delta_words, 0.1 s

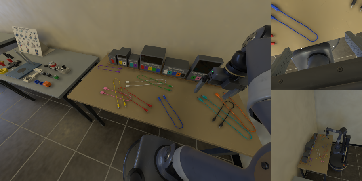R 343 336 243, 0 100 0, 95 0 -31, 110. Base. Camera 593, 0 79 61, 100 0 0

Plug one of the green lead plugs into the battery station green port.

R left 2 down 5 away 7 cw 1 close 40 B500500500
